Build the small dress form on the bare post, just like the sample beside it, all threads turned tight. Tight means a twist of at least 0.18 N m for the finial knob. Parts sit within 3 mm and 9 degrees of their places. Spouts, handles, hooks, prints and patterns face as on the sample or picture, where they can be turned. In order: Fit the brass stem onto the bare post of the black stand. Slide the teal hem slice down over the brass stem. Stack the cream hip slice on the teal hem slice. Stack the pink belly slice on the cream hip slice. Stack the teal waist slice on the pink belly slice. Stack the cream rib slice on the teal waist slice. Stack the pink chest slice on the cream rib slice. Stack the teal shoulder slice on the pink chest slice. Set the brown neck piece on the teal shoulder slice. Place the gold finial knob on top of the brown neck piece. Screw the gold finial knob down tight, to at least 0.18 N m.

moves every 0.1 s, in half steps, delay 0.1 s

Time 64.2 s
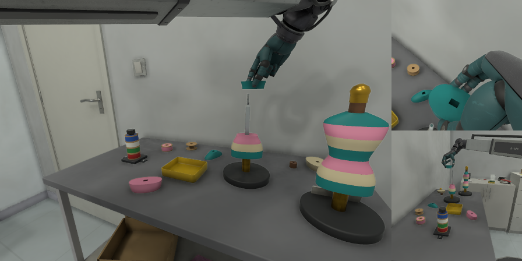C514 R543499388458591503509501600042t515516622i524574623m506571623r492528564l483531556e542457347

hold
hold
R486502485
R475504471499500498500
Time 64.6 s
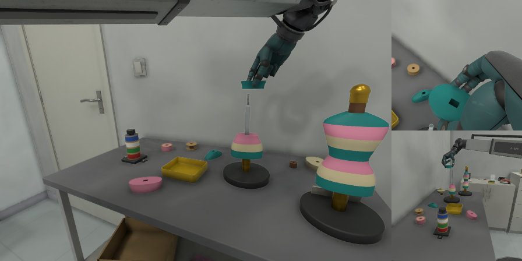C514 R542499387458591503509501600042t515516622i524574623m506571623r492528564l483531556e542457346

R474506469
R480508479
R491512489
R498516497
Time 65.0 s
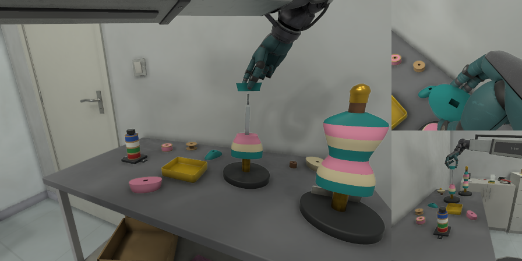C514 R537501382458591503509501600042t515516622i524574623m506571623r492528564l483531556e537458342

R501524502
R501532502
R501536502
R500536500
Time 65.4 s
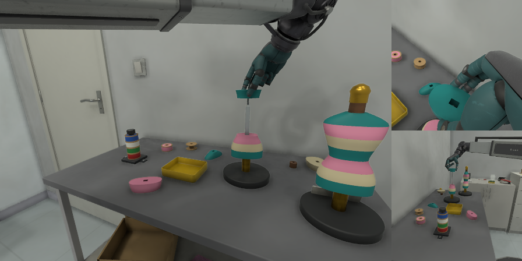C514 R538507382458591503509501600042t515516622i524574623m506571623r492528564l483531556e537464342

R498538501
R501544502
R501562502
R501580502
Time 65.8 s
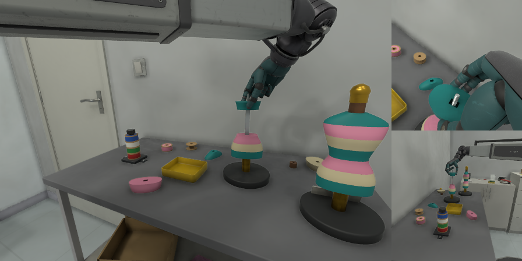C514 R537517382458591503509501600042t515516622i524574623m506571623r492528564l483531556e537472342

R499580503
R499568503
R501548502501500497500
R501530502t502516497i499493499m500493498
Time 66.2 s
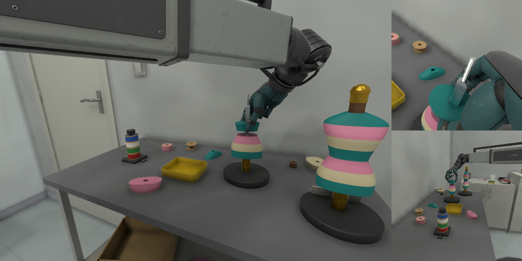C514 R537531382458591503509501600042t515515622i524574623m506571623r492528564l483531556e537484342

Rt501505499i500498500m500498499
Rt499500500i500501500m500501500r500500501
Rt499500500r500500501
R500498500t499499500i500501500m500501500r500500499
Rm500501500r500500499
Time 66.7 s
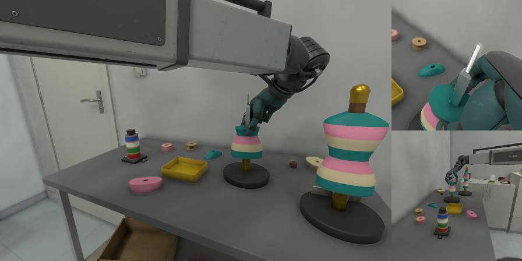C514 R537533382459591503509501600045t515514622i524575623m506572623r492528565l483531556e536485342

Rt500497500i500503500m500503500
R499500503t500494500i500506500m500508500r500500503l500500503
Rt500496500m500509500l500500509
Rt500500499i500504500r499502508l500500507
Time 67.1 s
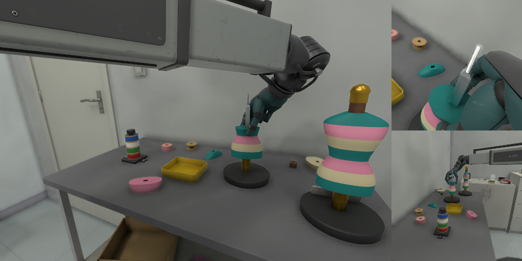C514 R537532382459591503509501600054t515509622i524580623m506578623r492528566l483531558e536485342

Rt500503500r499501506l500501509
R510492501t500503500l500501506
R525480498r500501503l500501505
R543468497r500501503
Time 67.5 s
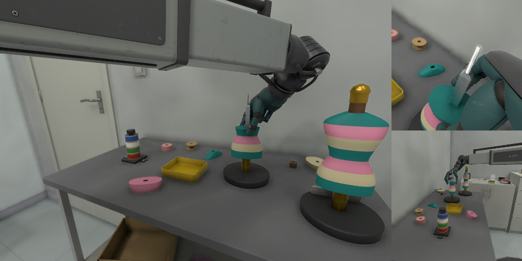C514 R539531382459591503509501600056t515511622i524582623m506583623r492530574l482531567e539484342

R556456495500502500500t500502500
R556460498500510500500t500498500i500504500m501504500r500501502l500501502
R544478498500522500500t500494500i500507500m501507500l500501502
R533494500500532500500t500492500i500508500m500508500
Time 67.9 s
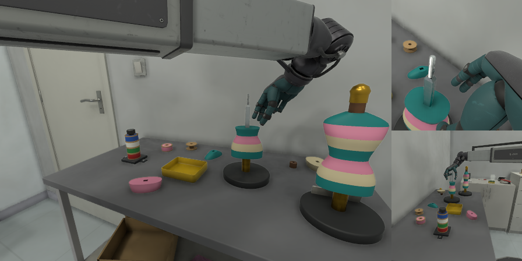C514 R549524381459591505514501599058t515511622i524585623m506585623r492531578l482532569e546477340

R529502501500538500500
R527506502500538500500
R525508503500538500500m500501500
R527508505500538500500
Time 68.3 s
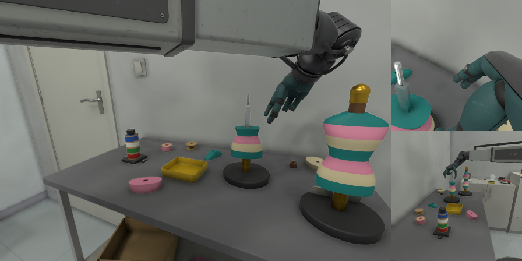C514 R556524381462591517542501591072t515504622i524591623m506591623r492531578l482532570e544478337

R528508506500538500500
R526512507501536497500
R526514507501536497500
R526516507500538500500
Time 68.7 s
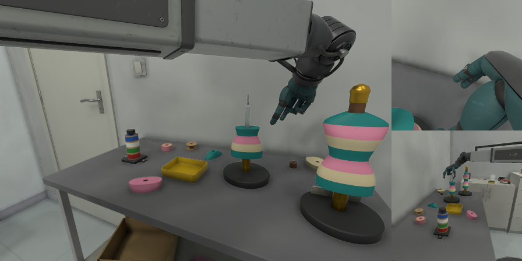C514 R561526383467591525562501578072t515504622i524591623m506591623r492531578l482532570e540480336

R529520508500538500500
R530524510500538500500
R531526511499538498500
R534530512499538498500
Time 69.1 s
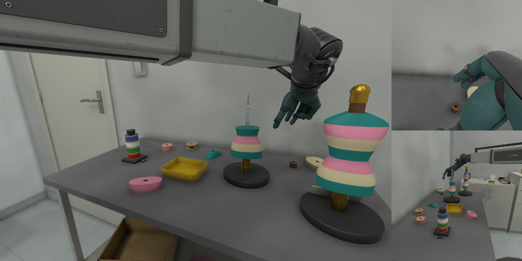C514 R568531384474591533581501558072t515504622i524591623m506591623r492531578l482532570e537484339

R536534513502536499500
R540538510502536499500
R544540510499538498500
R546542509499538498500
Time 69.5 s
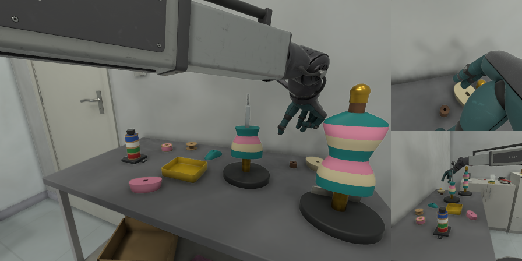C514 R576538387485591539594501535072t515504622i524591623m506591623r492531578l482532570e537491344

R549544507500538500500
R553544505500538500500
R553542502499538498500
R554538499499538498500
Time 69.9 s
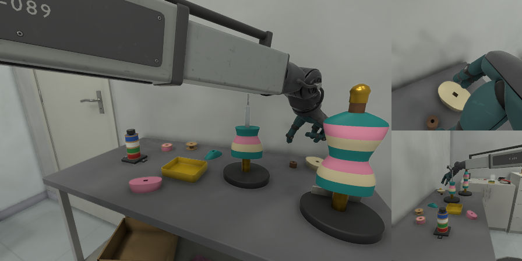C514 R587547388496591542600501508072t515504622i524591623m506591623r492531578l482532570e541499350

R553536498500536500500
R546532497500532500500
R535526499497526499500
R522518501497516499500
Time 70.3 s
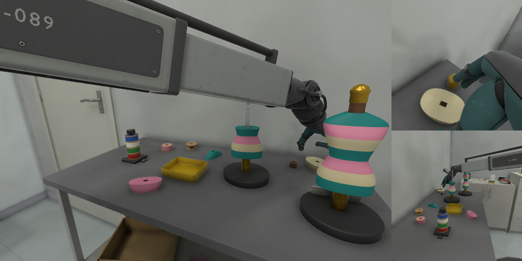C514 R597554387506590542599501484072t515504622i524591623m506591623r492531578l482532570e546504356

hold
R502502499500502500500
R500500500
hold
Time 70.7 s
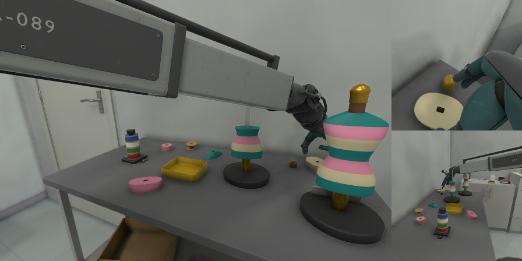C514 R600555387508591541598501479072t515504622i524591623m506591623r492531578l482532570e546505357

R500506507
R502518515
R504530521
R503536519
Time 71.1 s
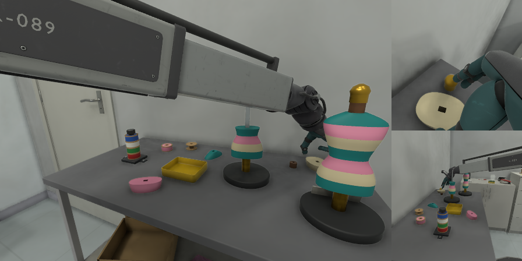C514 R600558389508591541598501479072t515504622i524591623m506591623r492531578l482532570e547508359

R501536516
R501534509
R499530503t500504500i500497501m500497500
R500524500t500506500i500495501m500495500
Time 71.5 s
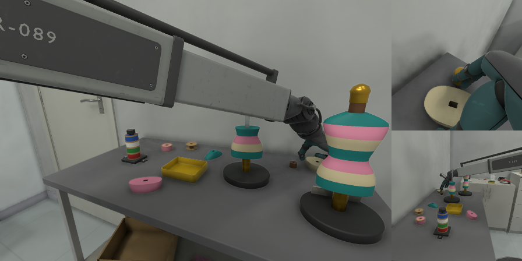C514 R600565391508591541598501479072t515504622i524591623m506591623r492531578l482532570e548515361

R500514500
R500506500m500495500
Rm500495500
Rt500501500m500495500
